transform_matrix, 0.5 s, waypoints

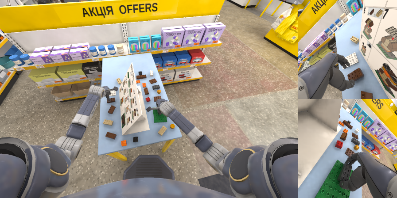R 497 -77 791, 0 0 -100, 100 8 0, 57, tips 14 11 125, 24 83 125, 6 83 125, -10 43 56, -22 42 51. L 590 313 824, 1 0 -100, -96 -28 -1, 46, tips 15 -16 125, 24 -78 125, 6 -77 125, -10 -40 66, -21 -39 60. Base. Head 0 56. Camera 104 1 1513, 56 0 -83, 0 -100 0
right matrix: -0.082 0.997 -0.001 0.497 0.997 0.082 0.000 -0.077 0.000 -0.001 -1.000 0.791; gripper: 0.057; thumb: 0.014 0.011 0.125; index: 0.024 0.083 0.125; middle: 0.006 0.083 0.125; ring: -0.010 0.043 0.056; little: -0.022 0.042 0.051
left matrix: 0.283 -0.959 0.006 0.590 -0.959 -0.283 0.000 0.313 0.001 -0.006 -1.000 0.824; gripper: 0.046; thumb: 0.015 -0.016 0.125; index: 0.024 -0.078 0.125; middle: 0.006 -0.077 0.125; ring: -0.010 -0.040 0.066; little: -0.021 -0.039 0.060
base: 0.000 0.000 0.000
head: 0.001 0.977

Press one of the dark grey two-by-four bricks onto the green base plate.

right matrix: -0.073 0.997 -0.009 0.497 0.997 0.073 0.000 -0.076 0.000 -0.009 -1.000 0.788; gripper: 0.043; thumb: 0.018 0.048 0.116; index: 0.022 0.062 0.122; middle: 0.005 0.063 0.120; ring: -0.011 0.042 0.056; little: -0.021 0.041 0.052
left matrix: 0.283 -0.959 0.005 0.591 -0.959 -0.283 0.000 0.312 0.001 -0.005 -1.000 0.823; gripper: 0.047; index: 0.024 -0.078 0.126; middle: 0.006 -0.078 0.125; ring: -0.010 -0.039 0.066
